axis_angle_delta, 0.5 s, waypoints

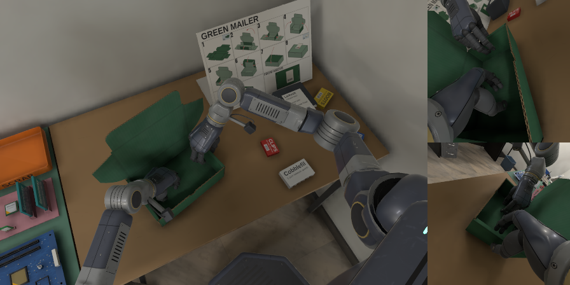R 511 -119 59, 0 0 -100, -8 100 0, 30, tips 15 24 124, 24 69 125, 6 69 125, -10 41 67, -21 39 59. L 503 41 17, 0 0 -100, -33 94 0, 30, tips 16 -24 124, 24 -69 125, 6 -70 125, -10 -40 66, -21 -39 60. Base. Camera 186 112 883, 37 -30 -88, -63 -77 -1

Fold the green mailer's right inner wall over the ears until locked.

right position: 0.4 -1.0 5.3; rotation: 0.31 -0.10 -0.95 3.1; gripper: 5.2; thumb: 0.0 -1.1 0.0; index: 0.0 1.1 0.0; middle: 0.0 1.1 0.0; ring: 0.0 0.0 -0.1; little: 0.0 0.0 0.0
left position: 0.0 0.2 6.0; rotation: 0.95 0.28 0.13 0.5; gripper: 5.7; thumb: 0.1 1.2 0.0; index: 0.0 -1.3 0.0; middle: 0.0 -1.1 0.0; ring: 0.0 0.0 0.1; little: 0.0 0.0 0.0
base: 0.0 0.0 0.0
